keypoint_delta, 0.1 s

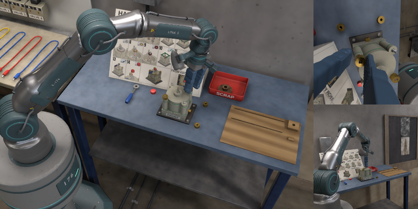R 118 942 925, -16 98 -14, -73 -21 -65, 29. Base. Camera 1055, -1 75 67, 100 1 0

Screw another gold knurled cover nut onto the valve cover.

R500501499479494482521506520 B500500500
